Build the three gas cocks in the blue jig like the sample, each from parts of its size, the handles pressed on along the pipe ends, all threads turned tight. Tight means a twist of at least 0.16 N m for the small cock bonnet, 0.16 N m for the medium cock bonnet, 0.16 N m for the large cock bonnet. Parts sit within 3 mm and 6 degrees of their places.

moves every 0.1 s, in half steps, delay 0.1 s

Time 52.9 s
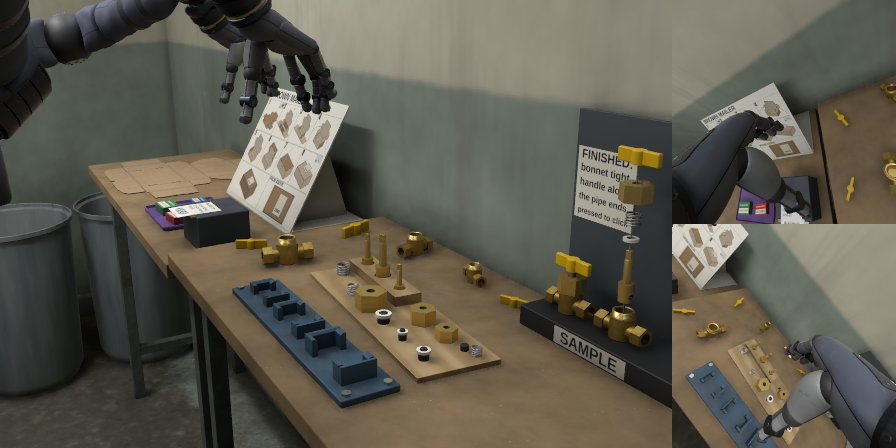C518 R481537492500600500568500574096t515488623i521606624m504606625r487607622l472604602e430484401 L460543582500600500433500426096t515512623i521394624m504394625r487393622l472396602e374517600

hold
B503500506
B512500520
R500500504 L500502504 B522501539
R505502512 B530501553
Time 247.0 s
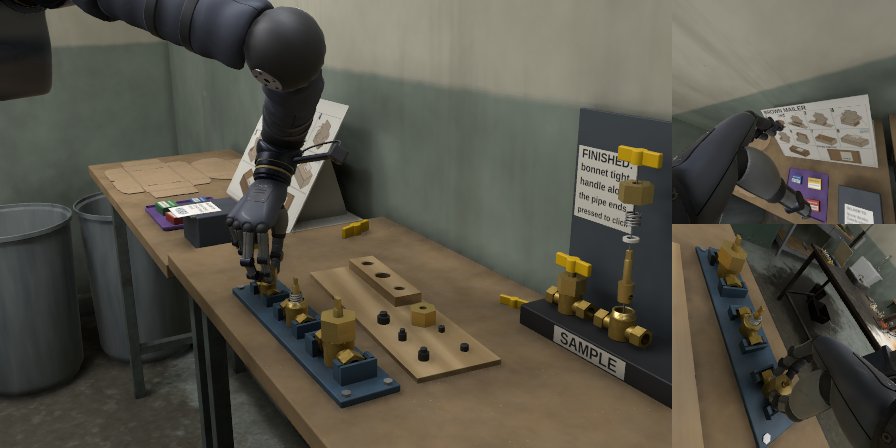C518 R473601507501600500461500408020t515528624i524562625m505563625r490543556l478542551e486516464 L447508623500600500452500412096t515512623i521394624m504394625r487393622l472396602e359482620

hold
Re494512494
Re485524487
Re479530485
Re475534485
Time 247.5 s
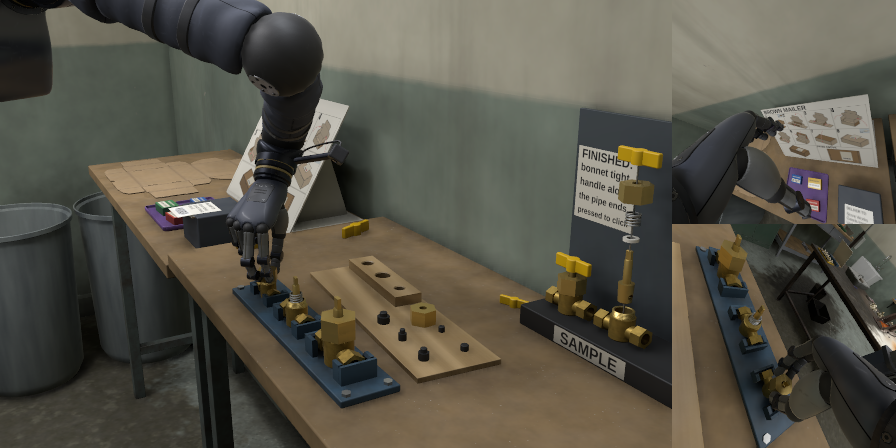C518 R473601507500600500461500408019t515528624i524562624m506563624r490543556l478542551e485518463 L447508623500600500452500412096t515512623i521394624m504394625r487393622l472396602e359483620

R500504500500500500500e473538485
Re471540486
Re469540488
hold
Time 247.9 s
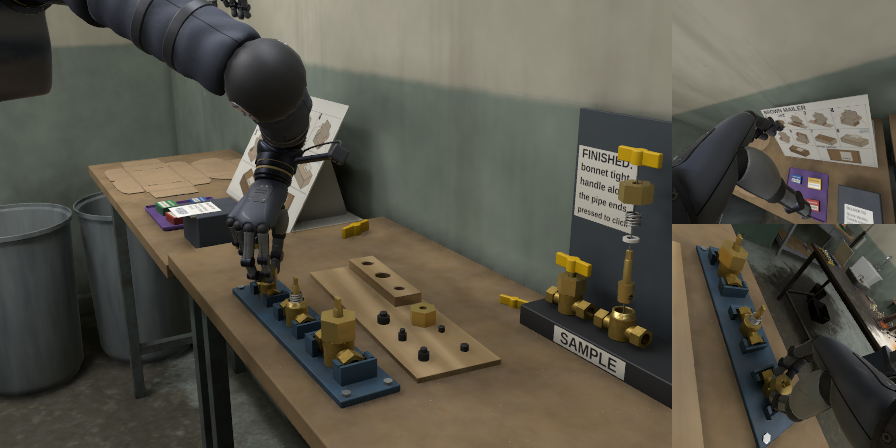C518 R473601507500600500461500408019t515528624i524562624m506563624r490543556l478542551e480525460 L447508623500600500452500412096t515512623i521394624m504394625r487393622l472396602e359482620

hold
hold
R498504500500546500500e514474495
R496504498500590500500e519452485
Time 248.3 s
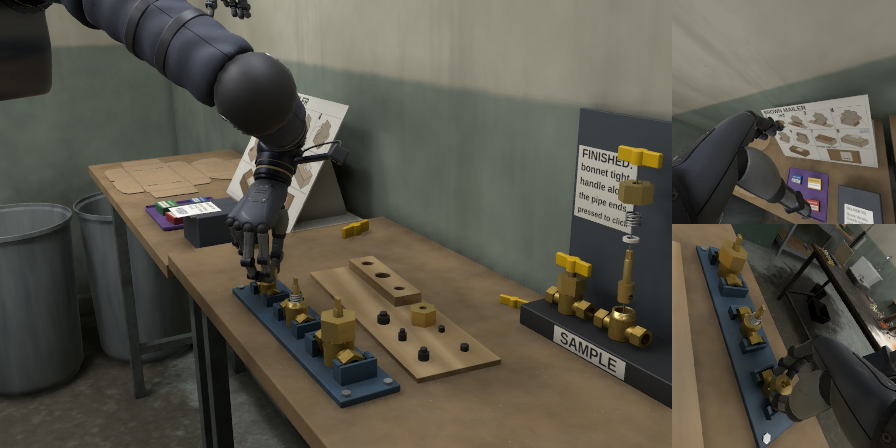C518 R473601507500600500461500408019t515528624i524562624m506563624r490543556l478542551e477528459 L447508623500600500452500412096t515512623i521394624m504394625r487393622l472396602e359482620

R498504498500608500500
R496504500500610500500
R496504500500610500500e483462451
R496504500502610502500e463480440
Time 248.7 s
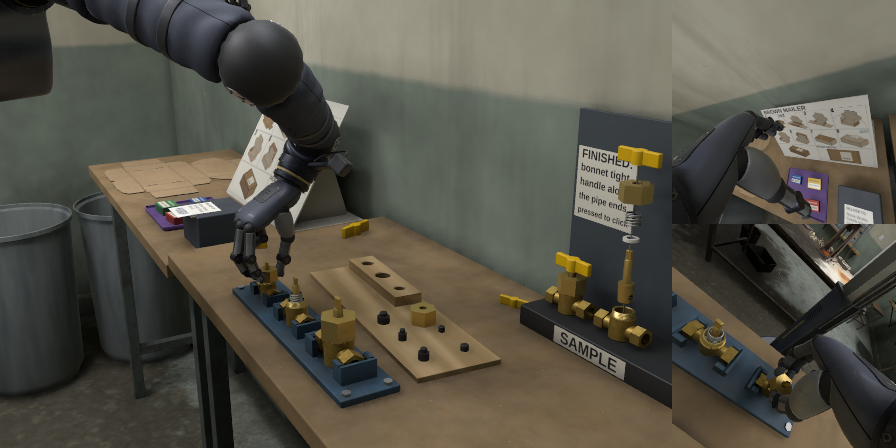C518 R472601507501600500409501458019t516528624i524562624m506563624r490543556l478542551e480518453 L447508623500600500452500412096t515512623i521394624m504394625r487393622l472396602e359482620

R496504502502610502500e434506428
R496504502500610500500
R498504500500610500500
R498504502500610500500t499520494m500489496e404512433
